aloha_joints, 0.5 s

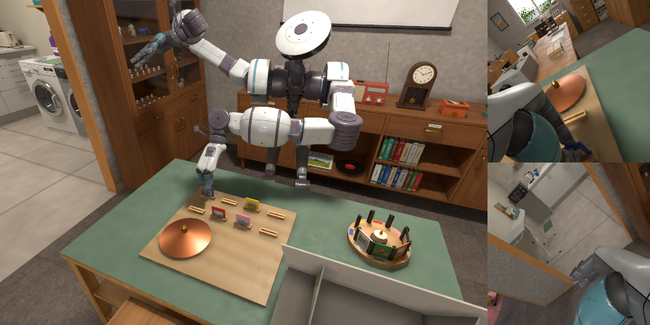R joints 79 119 -11 132 -108 98 0, 490 -608 462, 86 -35 -37, -49 -78 -40, 119, tips 21 -14 152, 30 130 154, 6 130 155. L joints 123 0 -89 91 45 -91 89, 746 -289 55, 9 -1 -100, -100 1 -9, 0, tips 22 -46 153, 25 -67 156, 9 -54 93. Torso joints 276. Base. Camera 1464 -16 648, -83 -16 -53, -19 98 0
[2.148, 0.003, -1.545, 1.580, 0.780, -1.581, 1.553, 0.00, 0.022, -0.046, 0.153, 0.025, -0.067, 0.156, 0.009, -0.054, 0.093, 1.382, 2.080, -0.183, 2.304, -1.893, 1.718, 0.007, 1.00, 0.021, -0.014, 0.152, 0.030, 0.130, 0.154, 0.006, 0.130, 0.155, 0.276, 0.000, 0.000, 0.000]

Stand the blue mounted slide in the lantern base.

[2.170, 0.010, -1.514, 1.591, 0.802, -1.600, 1.527, 0.00, 0.022, -0.056, 0.150, 0.027, -0.058, 0.152, 0.009, -0.054, 0.088, 1.383, 2.081, -0.183, 2.305, -1.893, 1.719, 0.007, 1.00, 0.021, -0.014, 0.152, 0.030, 0.130, 0.154, 0.006, 0.130, 0.155, 0.276, 0.000, 0.000, 0.000]
